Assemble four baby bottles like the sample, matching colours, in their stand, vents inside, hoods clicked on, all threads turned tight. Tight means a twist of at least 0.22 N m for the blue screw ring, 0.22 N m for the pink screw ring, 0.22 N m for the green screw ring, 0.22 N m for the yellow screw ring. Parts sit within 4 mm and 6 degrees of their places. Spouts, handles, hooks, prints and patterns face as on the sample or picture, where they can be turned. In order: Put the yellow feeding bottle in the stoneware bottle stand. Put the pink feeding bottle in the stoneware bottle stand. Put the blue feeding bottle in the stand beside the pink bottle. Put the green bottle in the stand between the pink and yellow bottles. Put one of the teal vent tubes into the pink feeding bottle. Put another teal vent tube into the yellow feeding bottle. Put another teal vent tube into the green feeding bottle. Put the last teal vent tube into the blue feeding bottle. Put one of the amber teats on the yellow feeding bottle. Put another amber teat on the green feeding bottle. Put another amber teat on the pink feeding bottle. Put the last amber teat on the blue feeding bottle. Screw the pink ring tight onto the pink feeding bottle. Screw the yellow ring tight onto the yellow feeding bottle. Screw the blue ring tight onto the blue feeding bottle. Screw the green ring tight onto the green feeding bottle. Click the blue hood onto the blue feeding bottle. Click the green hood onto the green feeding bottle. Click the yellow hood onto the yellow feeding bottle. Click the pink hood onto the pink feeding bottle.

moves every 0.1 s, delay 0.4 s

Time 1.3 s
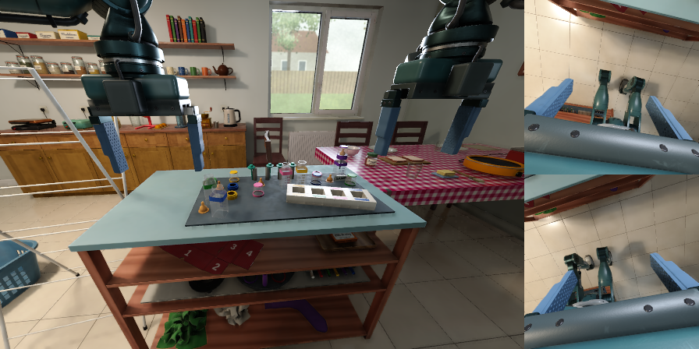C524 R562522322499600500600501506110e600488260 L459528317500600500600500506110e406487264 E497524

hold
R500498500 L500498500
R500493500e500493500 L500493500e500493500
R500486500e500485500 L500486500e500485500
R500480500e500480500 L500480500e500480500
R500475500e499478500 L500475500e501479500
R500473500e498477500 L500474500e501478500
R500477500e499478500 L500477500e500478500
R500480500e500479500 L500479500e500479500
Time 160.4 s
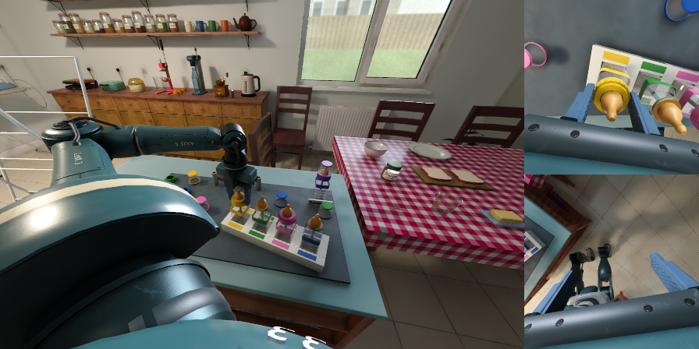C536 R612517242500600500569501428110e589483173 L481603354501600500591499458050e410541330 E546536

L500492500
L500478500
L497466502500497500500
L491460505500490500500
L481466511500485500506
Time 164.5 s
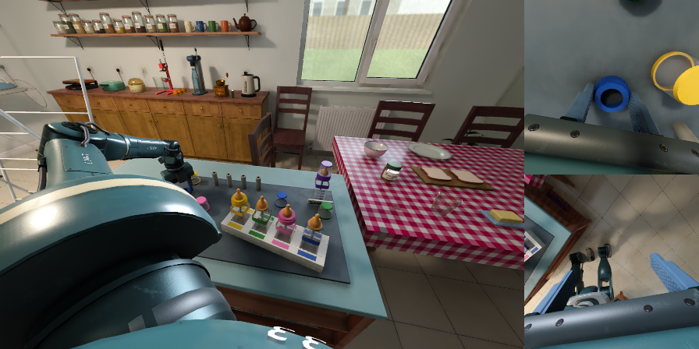C536 R612518242500600501569501428110e589483173 L415631395500600500572500569050e408541328 E546536

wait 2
L500486500500497500500
L500469499500492500500
L501454498500487500500
L504448497500484500500e488491486
L510447494500483500500e488494485
L517449490499482500500e491492487
L525454485499482500500e493491489
L533461481500482500500
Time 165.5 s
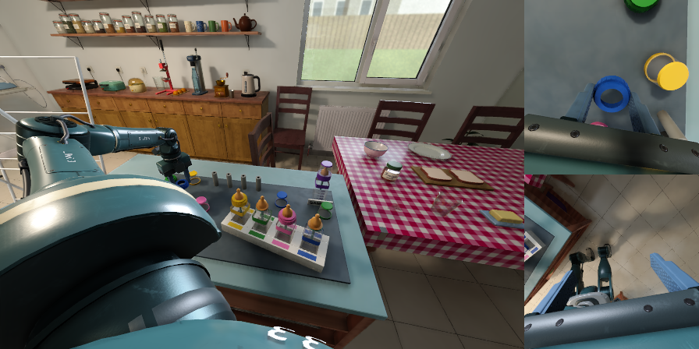C536 R612518242500600500569501428110e589483173 L416617394500600500562500579050e405537325 E546536

L540470478500482500500
L544479476499482500500
L547486475499481499500
L549491474500481499500
L549494473500482500500
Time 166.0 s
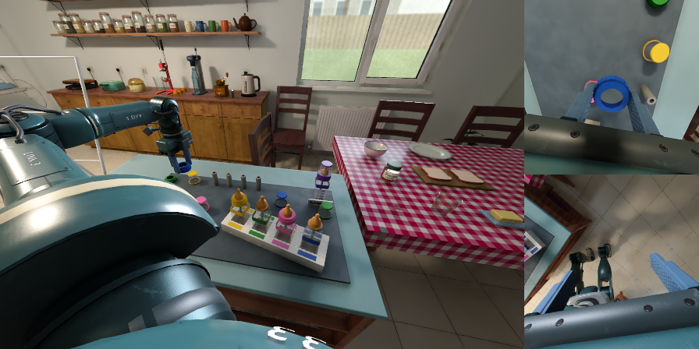C536 R612517242500600500569500428110e589483173 L431591386500600501530499595050e399532317 E546536

L549495473499482500500e508509513
L549496473499482499500e511513517
L549495473500481499500
L549495474500481500500
L549495474500481500500
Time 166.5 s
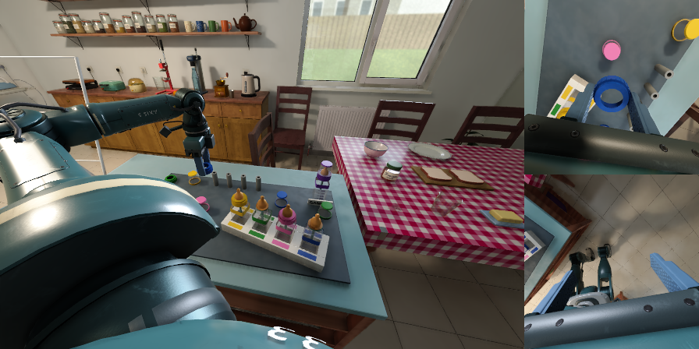C536 R612517242500600500569500428110e589483173 L457585371500600500496500600050e401533320 E546536

L549495474500482500500
L548495473500482499500
L549495473500481499500
L549495474500481500500
L549495474500481500500
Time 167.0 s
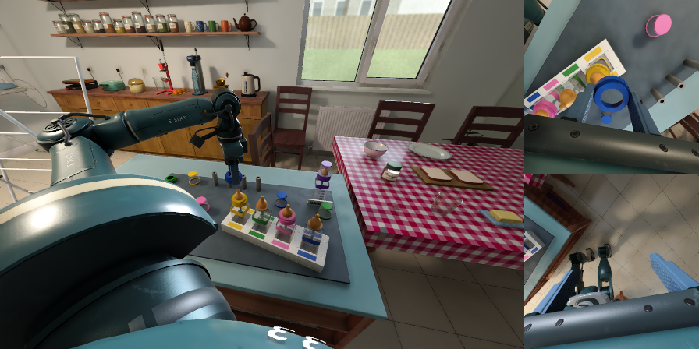C536 R612518242500600500569500428110e589483173 L483583357500600500463500593050e413541333 E546536

L549495473500482500500e552507522
L549496473500482499500e551492517
L549498473500481499500e550484513
L549503474499481499500e548483509
L546510475499482499500e547491505
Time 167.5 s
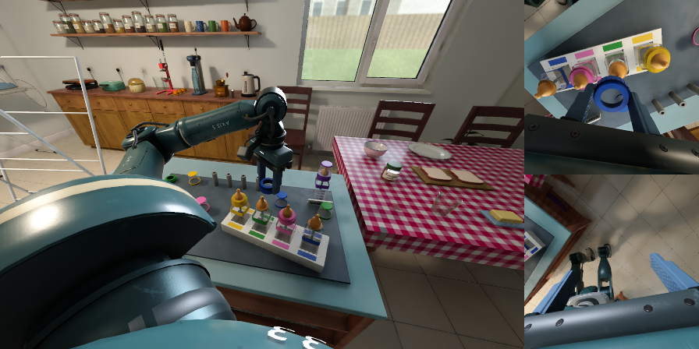C536 R612517242500600500569500428110e589483173 L509580342500600500435500576050e438549347 E546536

L535518482500485499500
L521527489500488500500
L509531495
L503530498500498499500
L500519500
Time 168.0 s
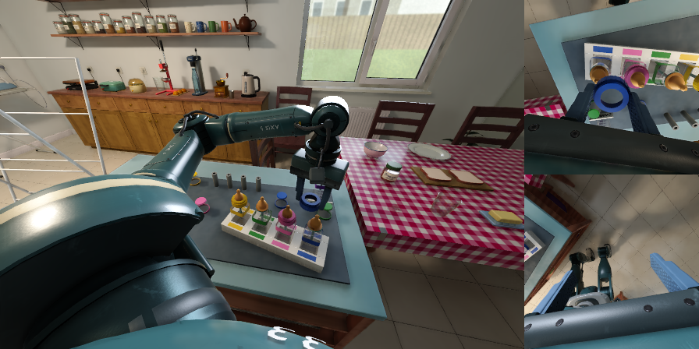C536 R612518242500600500569501428110e589484173 L533584329500600500414500551050e463545351 E546536

hold
hold
hold
L500504500
L500509500
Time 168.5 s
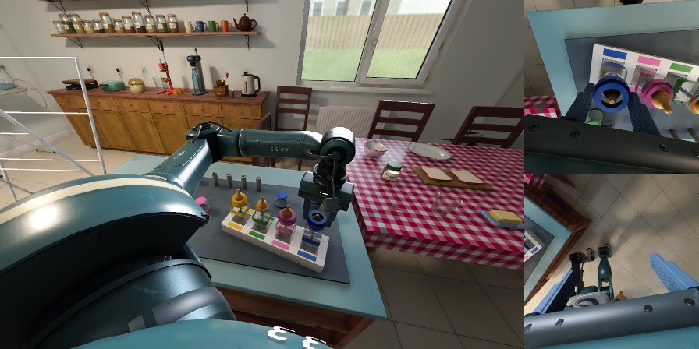C536 R612518242500600500569501428110e589484173 L536596327500600500411500546050e465550351 E546536

L499510500
L499507500
L500506500
L500507500
L500507500
L500505500
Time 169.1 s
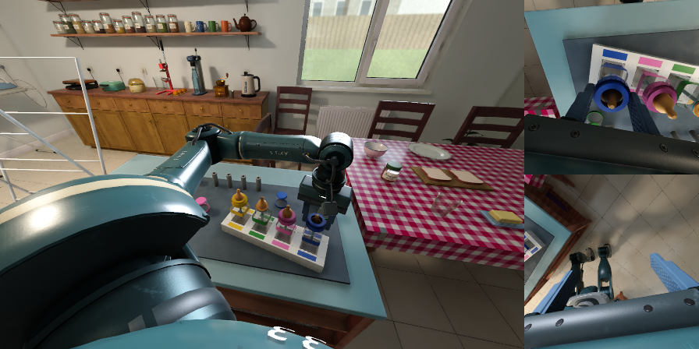C536 R612518242500600500569501428110e589484173 L536599327500600500411500546050e464551351 E546536

L500503500
hold
hold
L500503500500522500500
L500503499500544501500
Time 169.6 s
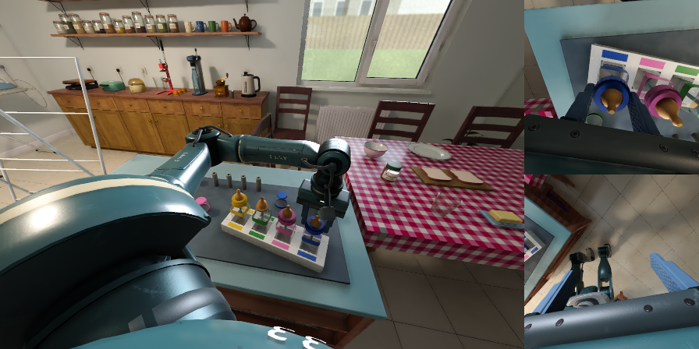C536 R612518242500600501569501428110e589484173 L536602327500600500411500546050e464552351 E546536

L500503499500554501500
L500503499500554501500
L499503500500555501500
L499503500500555501500e499496501
L499503500500555501500
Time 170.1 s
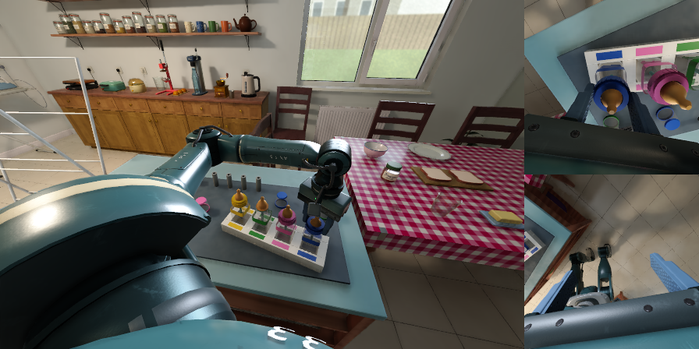C536 R612518242500600501569501428110e590484173 L536602327500600500437500577050e464552351 E546536

L499503500500555501500
L499503500500554501500
L499503500500554501500
L499503500500555501500
L499503500500555501500
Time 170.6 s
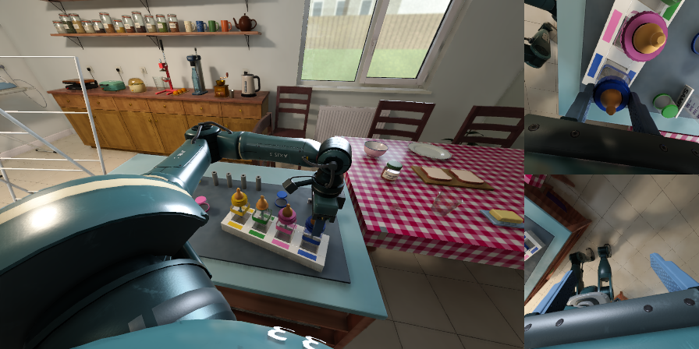C536 R612517242500600501569501428110e589483173 L536601327501600500540500592050e464550351 E546536

L499503500501555501500e502495500
L500503500501555501500
L500503500500555501500
L500503500500554501500
L499503500500555501500
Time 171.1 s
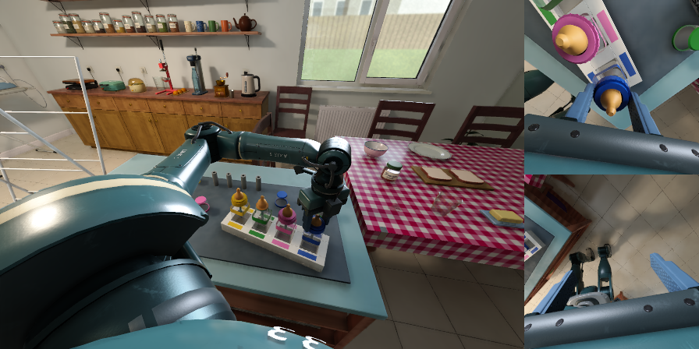C536 R612517242500600501569501428110e589483173 L536601327501600500599499516050e464549351 E546536

L499503500500555501500
L499503500500555501500
L499503500500555501500
L500503500500555501500
L500503500500551501500e502497500
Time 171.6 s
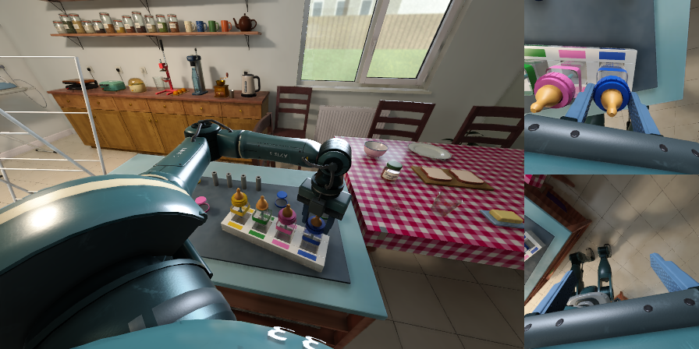C536 R612517242500600501569501428110e589483173 L536601327501600500574500433050e464549351 E546536

L500503500501532501500
L499503500501512501500
hold
L499503500500501500500
hold
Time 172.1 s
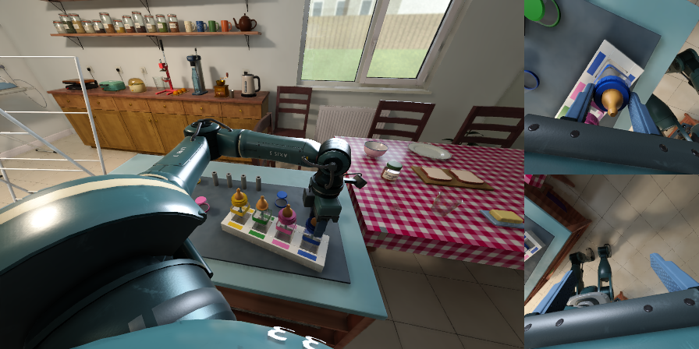C536 R612517242500600501569501428110e589483173 L536601327501600500490500401050e464548351 E546536

hold
L500503500500477501510
L500503500500454500509
L500502500500444500500
L500500500500444500500
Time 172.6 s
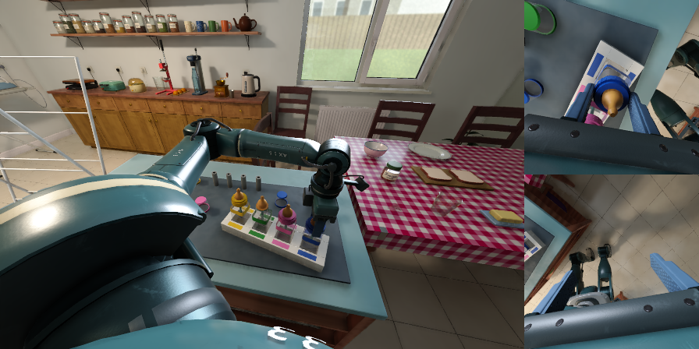C536 R612517242500600501569501428110e589483173 L536601327501600500485500401050e464548351 E546536

L500500500500443500500
L500500500500443500500e501497500
L500499500500444499500
L500499500501444499500
L500500500500444500500
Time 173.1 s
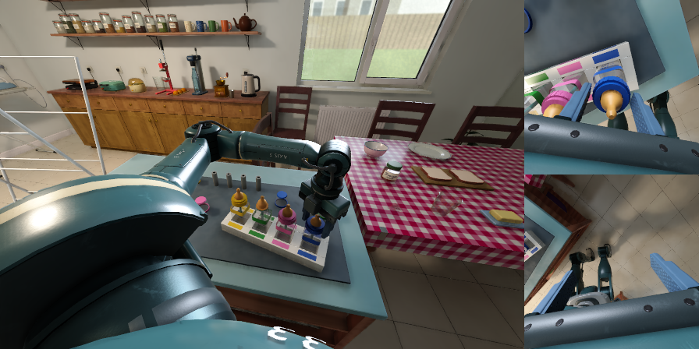C536 R612517242500600501569501428110e589483173 L536602327500600500572500430059e464550351 E546536

L500500500500444500500
L500500500500443499500
L500500500500443499500
L500500500500444500500
L500500500500444500500
